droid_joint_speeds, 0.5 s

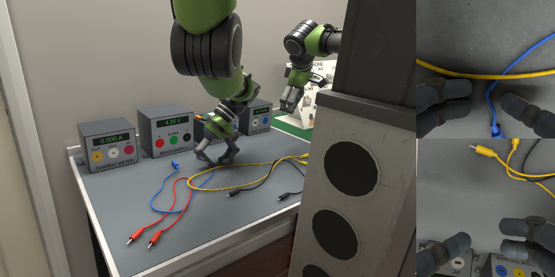R joints -1 -31 124 -36 -72 -104, 316 -270 141, 12 6 -99, -39 92 0, 26, tips 0 -22 129, 12 21 130, -12 21 130. L joints -51 8 65 -30 -104 -44, 346 -11 6, 1 5 -100, 10 99 5, 26, tips 0 22 130, 12 -21 131, -12 -21 131. Torso joints 825. Base. Camera -267 402 392, 78 -49 -38, -53 -85 1

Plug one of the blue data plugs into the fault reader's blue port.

[0.00, 0.00, 0.00, 0.00, 0.00, 0.00, 0.80, 0.000, 0.000, 0.000, 0.000, 0.000, 0.000, 0.000, 0.000, 0.000, 0.01, -0.09, 0.27, -0.02, -0.14, -0.10, 0.79, 0.000, 0.000, 0.000, 0.000, 0.000, 0.000, 0.000, 0.000, 0.000, 0.000, 0.000, 0.000, 0.000]
